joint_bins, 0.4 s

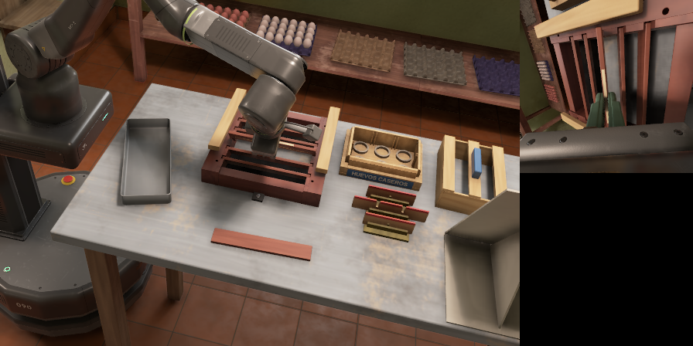R joints 21 53 44 33 95 -20, 663 -159 72, 1 58 -82, -2 -82 -58, 5. Torso joints 347. Base. Camera 766 -1039 808, -10 72 -69, 98 21 8

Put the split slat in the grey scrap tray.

143 110 139 132 128 139 1 128 128 128 128
